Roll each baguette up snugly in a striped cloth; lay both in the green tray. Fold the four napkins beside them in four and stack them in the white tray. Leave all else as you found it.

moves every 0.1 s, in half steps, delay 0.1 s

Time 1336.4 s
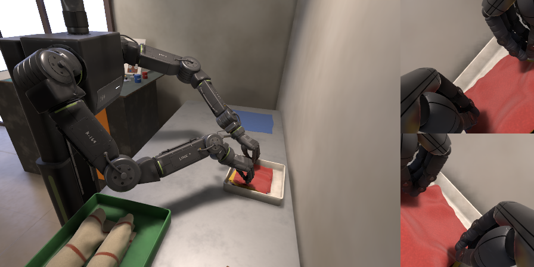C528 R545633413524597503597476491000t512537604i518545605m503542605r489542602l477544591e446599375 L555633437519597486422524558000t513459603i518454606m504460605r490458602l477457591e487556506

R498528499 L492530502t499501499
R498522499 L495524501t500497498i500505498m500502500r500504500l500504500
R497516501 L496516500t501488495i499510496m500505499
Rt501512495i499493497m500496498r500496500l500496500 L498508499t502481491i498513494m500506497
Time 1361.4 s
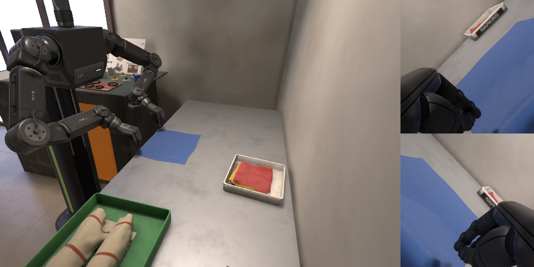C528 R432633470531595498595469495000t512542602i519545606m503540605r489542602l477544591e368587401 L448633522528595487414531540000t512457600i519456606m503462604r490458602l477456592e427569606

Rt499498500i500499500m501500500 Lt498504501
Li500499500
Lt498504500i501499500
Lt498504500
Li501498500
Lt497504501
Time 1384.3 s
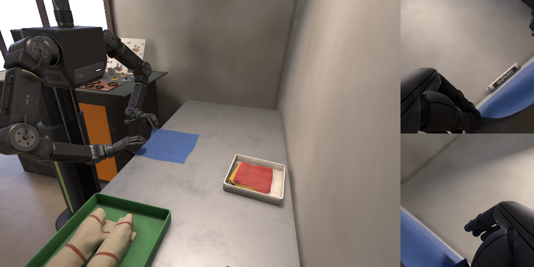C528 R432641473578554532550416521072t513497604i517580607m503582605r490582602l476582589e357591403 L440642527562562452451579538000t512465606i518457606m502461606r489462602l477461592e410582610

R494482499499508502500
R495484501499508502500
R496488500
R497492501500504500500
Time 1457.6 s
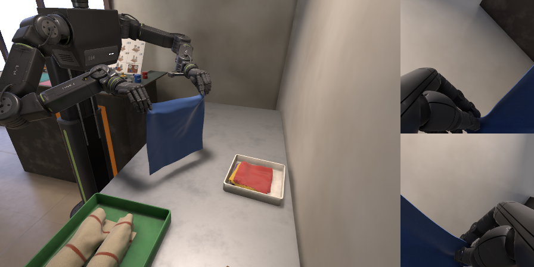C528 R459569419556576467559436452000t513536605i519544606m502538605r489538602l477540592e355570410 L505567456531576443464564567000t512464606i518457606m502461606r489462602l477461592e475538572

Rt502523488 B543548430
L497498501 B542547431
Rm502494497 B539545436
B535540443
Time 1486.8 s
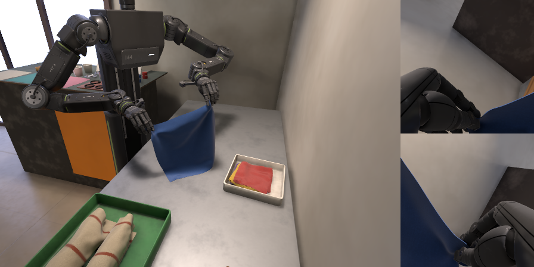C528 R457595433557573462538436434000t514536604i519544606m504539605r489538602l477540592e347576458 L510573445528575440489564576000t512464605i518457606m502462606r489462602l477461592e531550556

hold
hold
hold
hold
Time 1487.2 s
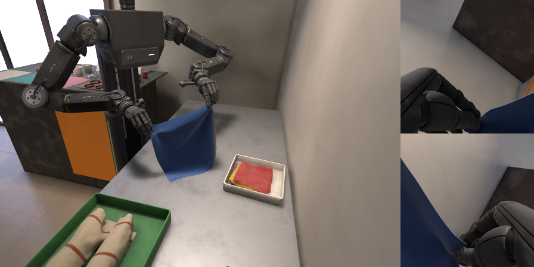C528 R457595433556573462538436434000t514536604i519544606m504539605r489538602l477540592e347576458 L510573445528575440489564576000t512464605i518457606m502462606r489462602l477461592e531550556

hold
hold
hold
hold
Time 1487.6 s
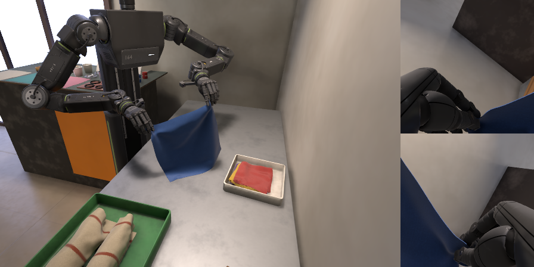C528 R457595433556573462538436434000t514536604i519544606m504539605r489538602l477540592e347576458 L510573445528575440489564576000t512464605i518456606m502462606r489462602l477461592e531550556

hold
hold
hold
hold
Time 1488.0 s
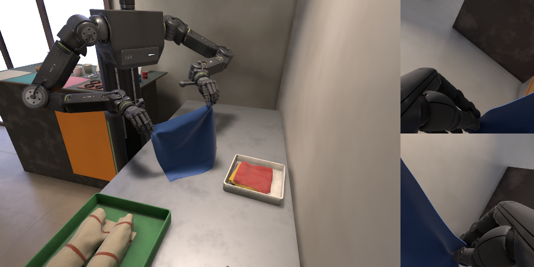C528 R457595433556573462538436434000t514536604i519544606m504539605r489538602l477540592e347576458 L510573445528575440489564576000t512464605i518456606m502462606r489462602l477461592e531550556

hold
hold
hold
hold
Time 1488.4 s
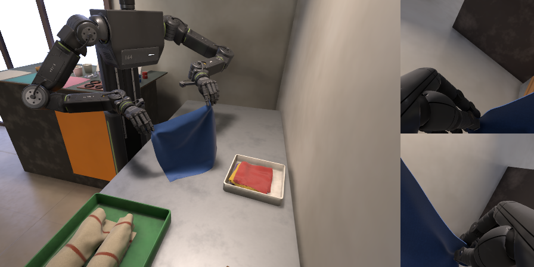C528 R457595433556573462538436434000t514536604i519544606m504539605r489538602l477540592e347576458 L510573445528575440489564576000t512464605i518456606m502462606r489462602l477461592e531550556

hold
hold
hold
hold
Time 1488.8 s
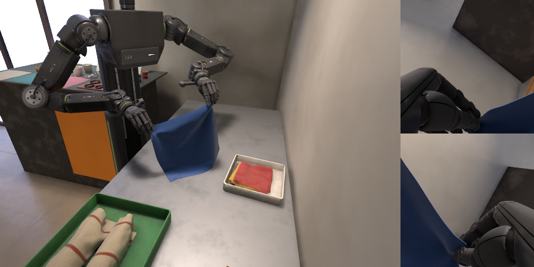C528 R457595433556573462538436434000t514536604i519544606m504539605r489538602l477540592e347576458 L510573445528575440489564576000t512464605i518456606m502462606r489462602l477461592e531550556

hold
hold
hold
hold
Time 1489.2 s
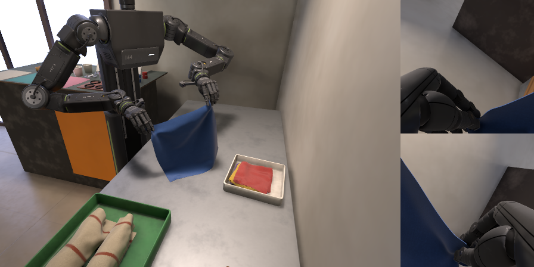C528 R457595433556573462538436434000t514536604i519544606m504539605r489538602l477540592e347576458 L510573445528575440489564576000t512464605i518456606m502462606r489462602l477461592e531550556

hold
hold
hold
hold
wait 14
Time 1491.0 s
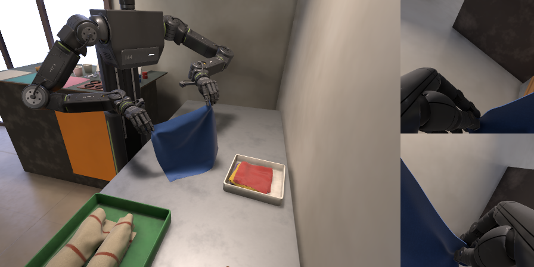C528 R457595433556573462538436434000t514536604i519544606m504539605r489538602l477540592e347576458 L510573445528575440489564576000t512464605i518456606m502462606r489462602l477461592e531550556

hold
hold
hold
hold
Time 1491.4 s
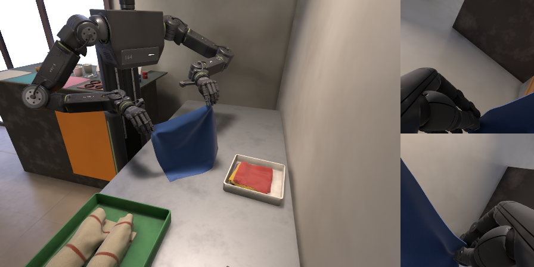C528 R457595433556573462538436434000t514536604i519544606m504539605r489538602l477540592e347576458 L510573445528575440489564576000t512464605i518456606m502462606r489462602l477461592e531550556

hold
hold
hold
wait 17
R498496499 L500498500
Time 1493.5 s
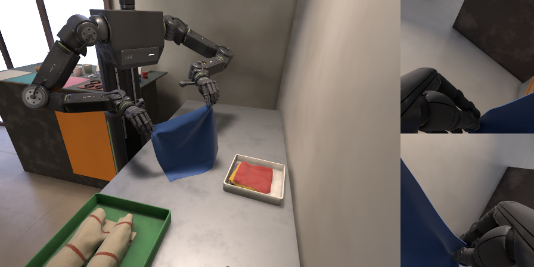C528 R457595433556573462538436434000t514536604i519544606m504539605r489538602l477540592e347576458 L510573445528575440489564576000t512464605i518456606m502462606r489462602l477461592e531550556

R499492495499502502500 L501496498499502502500
R502484489 L504494493
R502480485498502503500 L506492490499502502500
R502472480498502503500 L509492484498502503500
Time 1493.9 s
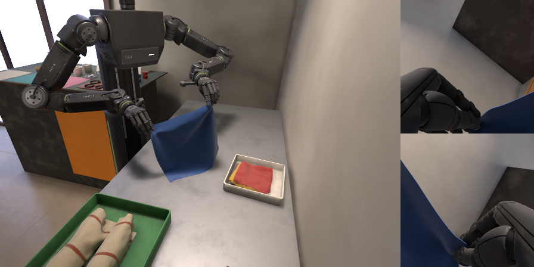C528 R457594431556573461538436434000t514536604i519544606m504539605r489538602l477540592e347576457 L510572444527575440489564576000t512464605i518456606m502462606r489462602l477461592e531550556

R504466474498504503500 L511490481500504504500
R506460471495504504500 L514488476499504506500
R506456466497506505500 L514486473499506506500
R508452463497506505500 L515486471499506506500
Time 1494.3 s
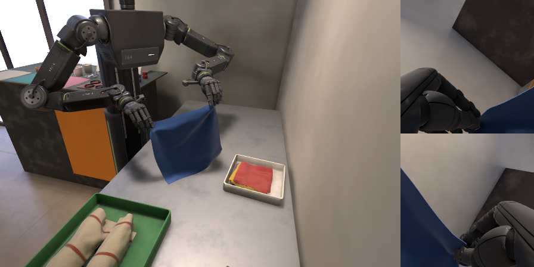C528 R458589427553574459539436434000t514536604i519544606m504539605r489538602l477540592e349575454 L512571440524576439489564576000t512464605i518456606m502462606r489462602l477461592e532549554

R506452462497506505500 L515486471499506506500e505480480
R507454460495506504500 L516486470499506506500
R509458461495506504500 L516490470499504506500
R509464461497504505500 L516494470500504504500
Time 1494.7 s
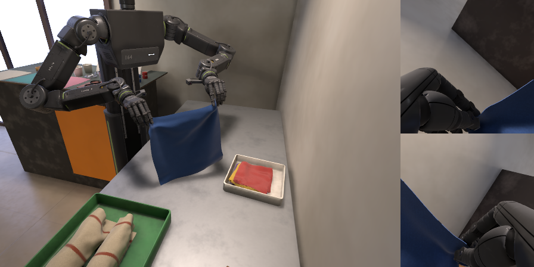C528 R459581420549575456538436434000t514536604i519544606m504539605r489538602l477540592e353574449 L515569435519576438489564576000t512464605i518456606m502462606r489462602l477461592e532546551

R509470461497504505500e522488467 L516496470500504504500
R510476459497504505500 L515500467500504504500
R510480459498504503500 L513502466498504503500
R512484460498504503500 L513506466498504503500
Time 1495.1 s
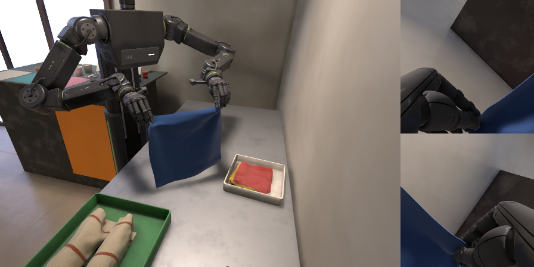C528 R461576413546576453539436434000t514536604i519544606m504539605r489538602l477540592e356573443 L517569429515577438489564576000t512464605i518456606m502462606r489462602l477461592e532545547

R512486460 L513506466
R512488460496504502500 L513506466498502503500
R512490460 L513506466500502504500
R511492462498502503500 L511506469
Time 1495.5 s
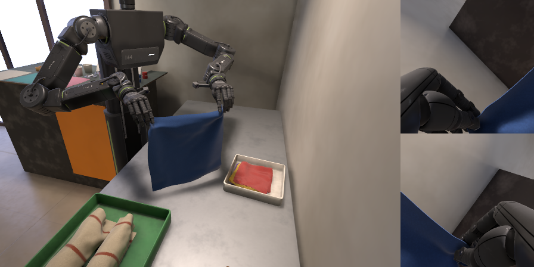C528 R463574406544576451538436434000t514536604i519544606m504539605r489538602l477540592e360572440 L520570423512576437489564576000t512464605i518456606m502462606r489462602l477461592e531545542

R510490467499502502500 L512506472499502502500
R507492472499502502500 L509504477499502502500
R506492478499502502500 L508504482499502502500
R505494484 L505502487
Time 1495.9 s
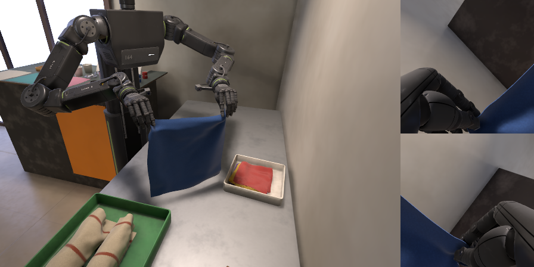C528 R465573400542576451538436434000t514536604i519544606m504539605r489538602l477540592e362571438 L521571418510577437489564576000t512464605i518456606m502462606r489462602l477461592e529545537

R502496489497502501500 L504502493
R501498494
hold
R499498502500500500500
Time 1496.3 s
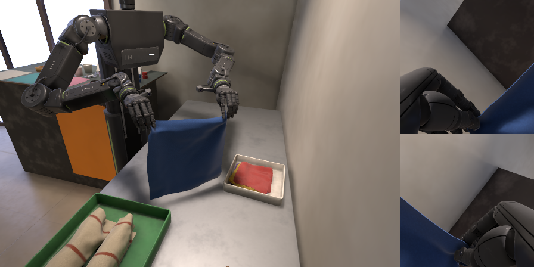C528 R465573397541576450538435434000t514536604i519544606m504539605r489538602l477540592e364571437 L522572416509577436489564576000t512464605i518456606m502462606r489462602l477461592e529545535

hold
hold
hold
hold
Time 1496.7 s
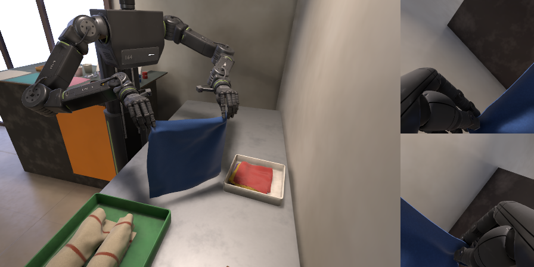C528 R465573397541576450538436434000t514536604i519544606m504539605r489538602l477540592e364571437 L522572416509577436489564576000t512464605i518456606m502462606r489462602l477461592e528545535

hold
hold
hold
hold
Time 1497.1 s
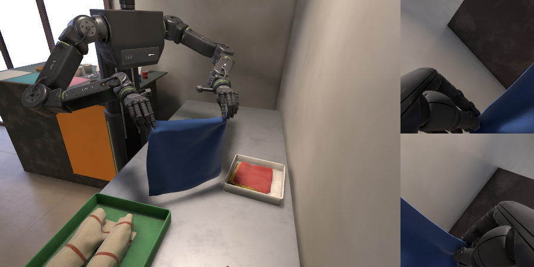C528 R465573397541576450538436434000t514536604i519544606m504539605r489538602l477540592e364571437 L522572416509577436489564576000t512464605i518456606m502462606r489462602l477461592e528545535

hold
R476526576e476514530 L477526575e511526564
R450560652e451534571 L453560651e510556633
R429600718e430560635 L431600719e493586698
R420626746e420562678 L421626748e460594722
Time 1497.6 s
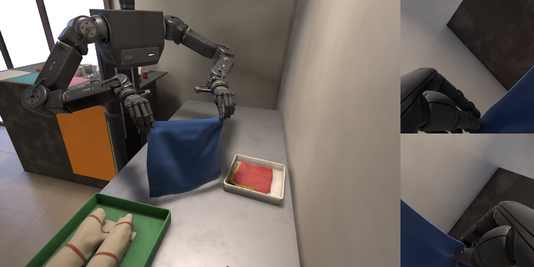C528 R463577406541576450539436434000t514536604i519544606m504539605r489538602l477540592e360573441 L519576425509577437489564576000t512464605i518456606m502462606r489462602l477461592e530549544

R422654739e425546686 L422654742e423594721
R427672722e441524667 L427672722e390586707
R437670690e464512636 L436672687500502500500e371572675
R447654661e480506625 L446656659e371554640
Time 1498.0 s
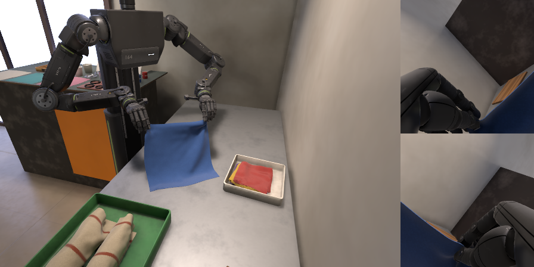C528 R450601445541576449538435434000t514536604i519544606m504539605r489538602l477540592e348581470 L507599464509576436489565575000t512464605i518456606m502462606r489462602l477461592e520565580

R459618624e491502597 L457624623
R470584594 L468592593
R481550556 L481554556
L491528527
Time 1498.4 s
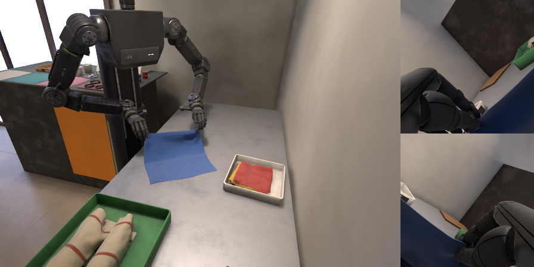C528 R443622468541576449538435434000t514536604i519544606m504539605r489538602l477540592e346582487 L499621486509576435489565575000t512464605i518456606m502462606r489462602l477461592e503571599

R495510509
hold
hold
hold
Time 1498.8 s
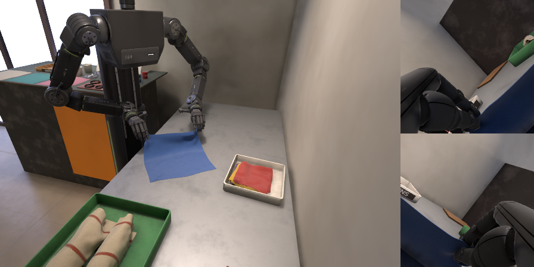C528 R442626471541576450538435434000t514536604i519544606m504539605r489538602l477540592e346582489 L498625490509576436489565575000t512464605i518456606m502462606r489462602l477461592e502571600

hold
hold
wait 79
R500498496502500501500 L500498496504500500500
R502498489503502502500 L503498490506498501500
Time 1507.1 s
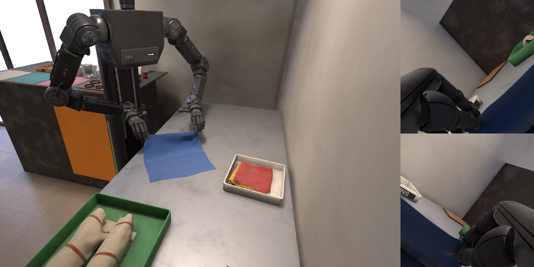C528 R441626471541576450538436434000t514536604i519544606m504539605r489538602l477540592e346582489 L498625490509576436489565575000t512463605i518456606m502462606r489462602l477461592e502571600

R505496480509504505500 L508496482511496502500
R508496470512504507500 L510494471513494501500
R512494460517506510500 L513490459519494504500
R515492451522506510500 L515490451523494504500
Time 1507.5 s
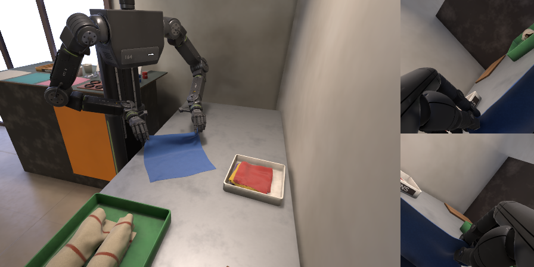C528 R443625468538580453539440430000t514536604i519544606m504539605r489538602l477540592e346582488 L499624487510580441487560579000t512463605i518456606m502462606r489462602l477461592e501572599

R516492445525508512500 L518492446527494505500
R519492439525508512500 L522494443530496504500
R520492438525508512500 L522496443530498504500
R520492438523506511500 L523494442528500503500
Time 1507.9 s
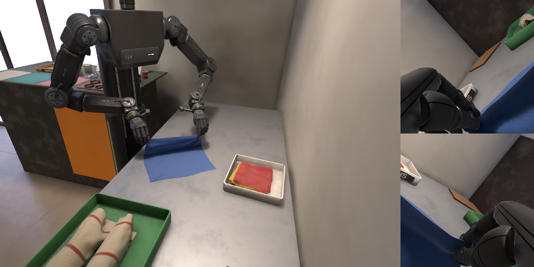C528 R446625459530588463539453421000t514537604i519544606m504539605r489538602l477540592e348584486 L502623478509588453483548586000t512463605i518456606m502462606r489462602l477461592e512570588

R520492438521506512500 L523494442528502503500
R520494438521506512500 L524494440526504504500
R521496440521504512500e537514457 L522496439526504504500
R521498440522504510500e538512451 L523500442526504504500
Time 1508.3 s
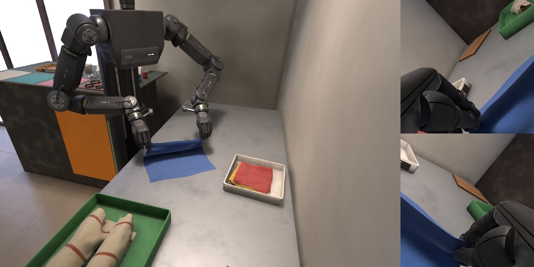C528 R449624449522594473539466414000t514537604i519545606m504539605r489538602l477540592e353586482 L506623468506594467483534593000t512463605i518456606m502462606r489462602l477461592e520566574

R519502439522504510500 L523504442526504504500
R518508441523504511500 L522508443526504504500
R517516443525502512500 L521514445527502505500
R518522446526502511500 L520522447528500503500
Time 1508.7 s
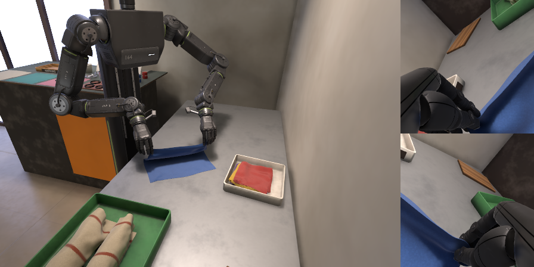C528 R453625440516598485539480410000t514537604i519545606m504539605r489538602l477540592e359588474 L509625458502598481485520597000t512463605i518456606m502462606r489462602l477461592e525561559

R516526449526500511500 L518528450528500503500
R515530455526500511500 L517530455528500503500
R512532460524500510500 L516530461527500502500
R511530465523500509500 L513530466524500503500
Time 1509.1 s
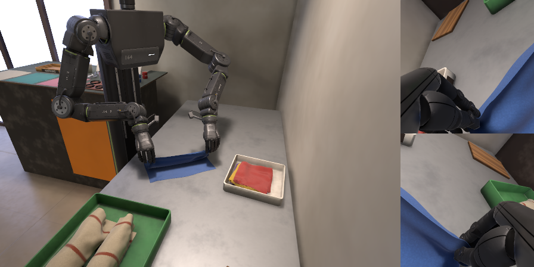C528 R455630432509600500539497408000t514537604i519545606m504539605r489538602l477540592e366589467 L512630450500600497485503599000t512463605i518456606m502462606r489462602l477461592e526556544

R510528471518500508500 L511528474521500501500
R506526478517500507500 L510526478518500501500e479488441
R505522484513500505500 L507520483513498501500
R503518488511500504500 L505516487512498500500
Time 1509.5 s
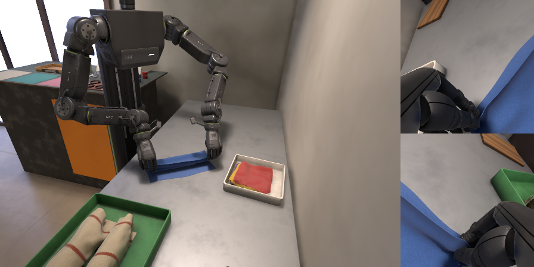C528 R457635428505599511539509408000t514537604i519545606m504539605r489538602l477540592e371589463 L514635446498600509485491598000t512463605i518456606m502462606r489462602l477461592e522554532

R501514491 L504512493
R500510493505500503500 L503508495505500499500
hold
hold
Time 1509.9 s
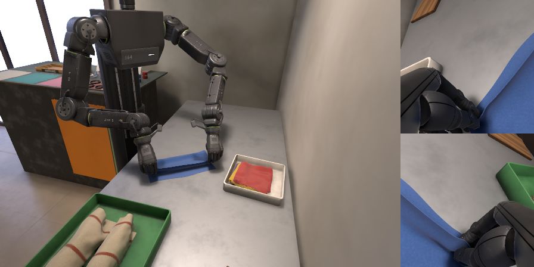C528 R458638426503599516539513409000t514537604i519545606m504539605r489538602l477540592e373589461 L514637444498599513484487598000t512463605i518456606m502462606r489462602l477461592e520554527

hold
L501500503500500500500
hold
hold
